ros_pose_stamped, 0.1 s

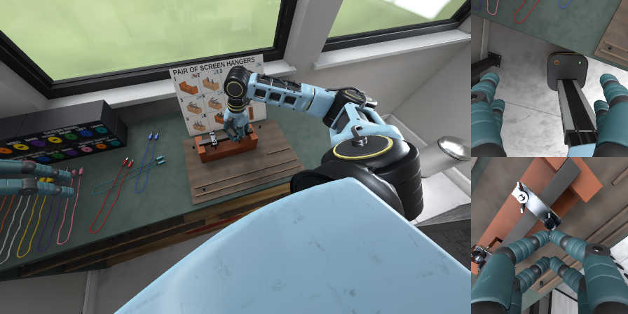R 428 -279 141, -4 4 -100, -91 -40 2, 0, tips 18 -6 131, 19 7 131, -19 6 130, -19 -5 130. L 360 199 379, 0 0 -100, 0 -100 0, 112, tips 19 66 131, 19 -66 131, -19 -66 131, -19 66 131. Base. Head -36 58. Camera 108 -41 630, 42 -31 -85, -59 -81 0
right_pose: {position: {x: 0.4281, y: -0.2793, z: 0.1414}, orientation: {x: -0.838, y: 0.546, z: 0.025, w: 0.005}}
right_gripper: {position: 0.0000}
right_thumb: {thumb_x: 0.0183, thumb_y: -0.0060, thumb_z: 0.1309}
right_index: {index_x: 0.0186, index_y: 0.0073, index_z: 0.1311}
right_middle: {middle_x: -0.0186, middle_y: 0.0056, middle_z: 0.1302}
right_ring: {ring_x: -0.0186, ring_y: -0.0055, ring_z: 0.1301}
left_pose: {position: {x: 0.3605, y: 0.1988, z: 0.3794}, orientation: {x: 1.000, y: 0.000, z: -0.001, w: 0.000}}
left_gripper: {position: 0.1117}
left_thumb: {thumb_x: 0.0185, thumb_y: 0.0661, thumb_z: 0.1310}
left_index: {index_x: 0.0186, index_y: -0.0661, index_z: 0.1311}
left_middle: {middle_x: -0.0186, middle_y: -0.0661, middle_z: 0.1311}
left_ring: {ring_x: -0.0186, ring_y: 0.0661, ring_z: 0.1310}
base: {forward: 0.0000, left: 0.0000, turn_left: 0.000}
head: {pan: -0.632, tilt: 1.019}

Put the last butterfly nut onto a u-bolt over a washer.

right_pose: {position: {x: 0.4284, y: -0.2788, z: 0.1387}, orientation: {x: -0.837, y: 0.547, z: 0.023, w: 0.005}}
right_gripper: {position: 0.0005}
right_thumb: {thumb_x: 0.0183, thumb_y: -0.0079, thumb_z: 0.1309}
right_index: {index_x: 0.0186, index_y: 0.0094, index_z: 0.1311}
right_middle: {middle_x: -0.0186, middle_y: 0.0077, middle_z: 0.1303}
right_ring: {ring_x: -0.0186, ring_y: -0.0075, ring_z: 0.1301}
left_pose: {position: {x: 0.3606, y: 0.1987, z: 0.3793}, orientation: {x: 1.000, y: 0.000, z: -0.001, w: 0.000}}
